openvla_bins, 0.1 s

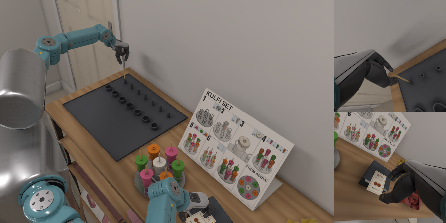R 86 330 1029, -1 74 67, 95 -21 24, 55, tips 15 12 124, 21 82 125, 4 82 126. L -229 -268 1679, 0 74 67, -62 52 -58, 10, tips 15 -29 125, 15 -65 126, 6 -44 74. Base. Camera 1083, 1 -74 -67

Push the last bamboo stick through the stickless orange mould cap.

128 128 128 128 128 128 148 128 128 128 128 128 128 128 128 128 127 130 130 128 128 128 16 128 126 128 128 130 129 128 128 130 128 128 128
